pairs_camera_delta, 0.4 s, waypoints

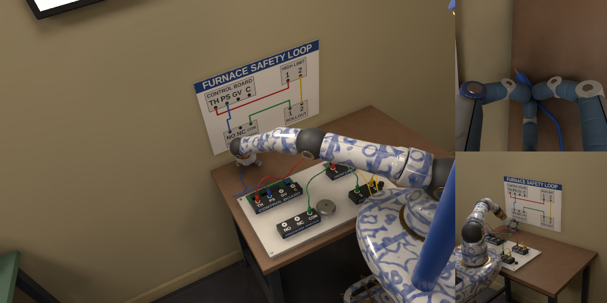R 102 37 1403, 23 21 95, -1 98 -22, 3, tips 0 -9 129, 10 4 131, -9 3 131. Base. Camera 947, -19 -75 -63

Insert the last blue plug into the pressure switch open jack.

position x=-5 y=-17 z=-14 rotation rx=+0.1 ry=-0.1 rz=+0.0 grip=-3 thumb thumb_x=+0 thumb_y=+3 thumb_z=-1 index index_x=-8 index_y=-3 index_z=-5 middle middle_x=+9 middle_y=-3 middle_z=-5 | base forward=+0 left=+0 turn_left=+0.0
